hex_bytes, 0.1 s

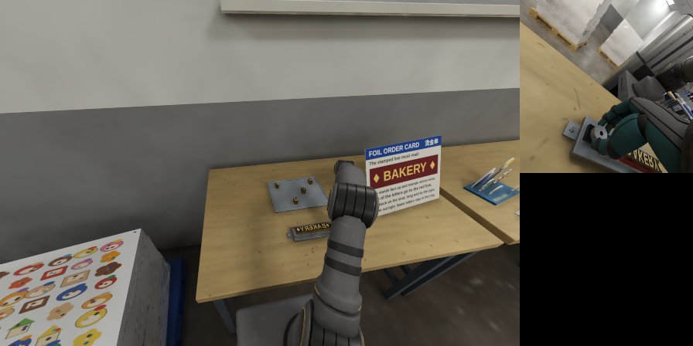R 314 585 407, -1 100 0, -14 0 -99, 18, tips 13 23 104, 20 54 105, 5 54 105. Base. Camera 626, 0 63 78, 100 0 0

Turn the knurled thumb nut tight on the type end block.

80080080080080082EF227F9793820807840813800833813800800800
